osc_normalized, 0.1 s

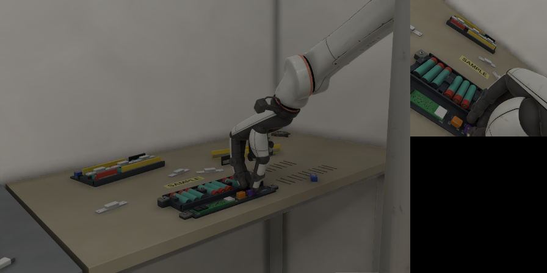R 417 318 838, 1 2 -100, 75 66 2, 5, tips 21 53 177, 34 79 178, 9 81 178, -14 57 93, -31 55 85. Base. Camera -518 355 1149, 98 7 -21, 7 -100 -3

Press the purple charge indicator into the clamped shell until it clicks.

[0.002, 0.003, 0.004, 0.000, 0.000, 0.000, 1.00, 0.000, 0.008, 0.000, 0.000, -0.011, 0.000, 0.000, -0.007, 0.000, 0.000, 0.000, 0.000, 0.000, 0.000, 0.000, 0.000, 0.000, 0.000]
